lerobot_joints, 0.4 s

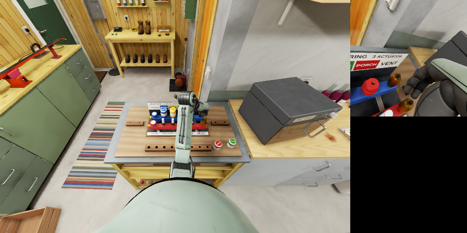R joints -1 27 108 -28 -105 32, 667 -66 1054, 0 -1 -100, 70 -71 1, 56, tips 19 18 148, 31 94 150, 8 94 150, -13 48 79. Torso joints 703. Base. Head 7 49. Camera 108 10 1680, 65 8 -75, 12 -99 0
{"j1.pos": -1.3, "j2.pos": 26.7, "j3.pos": 107.6, "j4.pos": -27.7, "j5.pos": -105.2, "j6.pos": 32.0, "grip.pos": 49, "thumb_x.pos": 19.4, "thumb_y.pos": 18.1, "thumb_z.pos": 148.5, "index_x.pos": 31.0, "index_y.pos": 93.6, "index_z.pos": 150.0, "middle_x.pos": 8.1, "middle_y.pos": 93.6, "middle_z.pos": 149.9, "ring_x.pos": -13.3, "ring_y.pos": 48.3, "ring_z.pos": 79.3, "t1.pos": 703.2, "forward.pos": 0.0, "left.pos": 0.0, "turn_left.pos": 0.0, "pan.pos": 7.0, "tilt.pos": 49.0}

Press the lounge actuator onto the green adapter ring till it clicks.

{"j1.pos": 10.5, "j2.pos": 21.4, "j3.pos": 111.5, "j4.pos": -20.4, "j5.pos": -100.1, "j6.pos": 24.0, "grip.pos": 49, "thumb_x.pos": 19.7, "thumb_y.pos": 17.9, "thumb_z.pos": 148.5, "index_x.pos": 31.1, "index_y.pos": 93.5, "index_z.pos": 150.0, "middle_x.pos": 8.1, "middle_y.pos": 93.5, "middle_z.pos": 150.0, "ring_x.pos": -13.3, "ring_y.pos": 48.3, "ring_z.pos": 79.4, "t1.pos": 703.2, "forward.pos": -0.1, "left.pos": 0.0, "turn_left.pos": 0.0, "pan.pos": 6.9, "tilt.pos": 49.0}
